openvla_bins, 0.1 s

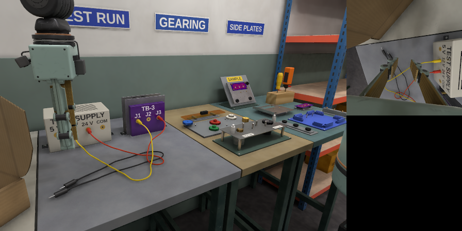R -288 57 591, -2 95 32, -25 -31 92, 48. Base. Camera 355, 1 -95 -31

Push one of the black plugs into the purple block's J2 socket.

131 134 121 127 104 120 70 128 128 128
